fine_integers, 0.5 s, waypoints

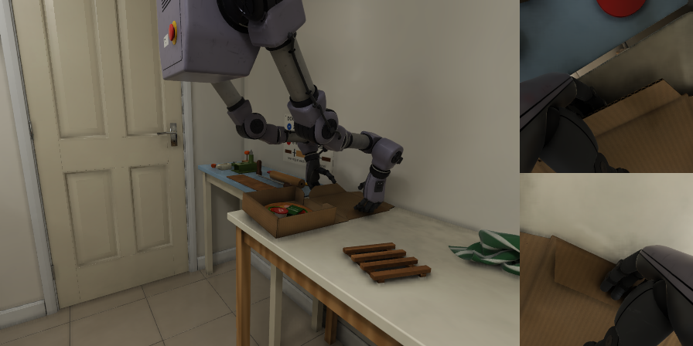R 596 -28 55, 18 85 -50, -10 -49 -87, 62, tips 15 9 124, 24 86 126, 5 86 126, -14 84 121, -36 85 110. L 585 145 50, 17 -86 -48, 9 -48 88, 61, tips 15 -9 124, 24 -84 125, 5 -88 125, -14 -84 122, -35 -79 111. Base. Camera -250 -736 370, 48 85 -22, 87 -49 2
59592,-2801,5505,-20860,2172,-1229,6174,1496,933,12402,2408,8646,12584,500,8568,12611,-1412,8410,12114,-3605,8510,10965,58490,14492,5035,20681,1906,1197,6150,1479,-938,12435,2387,-8403,12540,500,-8772,12518,-1413,-8445,12172,-3472,-7890,11077,0,0,0

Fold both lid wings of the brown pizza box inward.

58850,-2144,4201,-20564,2148,-1213,7648,1509,942,12404,2517,9641,12380,500,10636,12550,-1421,8418,12117,-3583,8510,10967,58195,16124,5391,20122,2138,1338,6096,1489,-926,12434,2389,-8328,12544,500,-8538,12500,-1406,-8465,12173,-3518,-8006,11032,-1,3,1
